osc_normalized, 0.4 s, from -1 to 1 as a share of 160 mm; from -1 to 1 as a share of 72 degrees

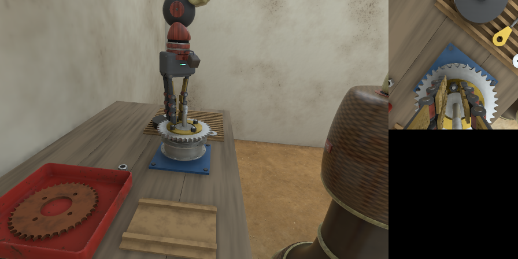R 679 153 126, -1 1 -100, -62 -78 0, 22. Camera 465 744 356, 23 -89 -40, -96 -28 6

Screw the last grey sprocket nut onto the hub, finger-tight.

[-0.007, -0.009, -0.001, 0.002, 0.003, 0.358, 1.00]
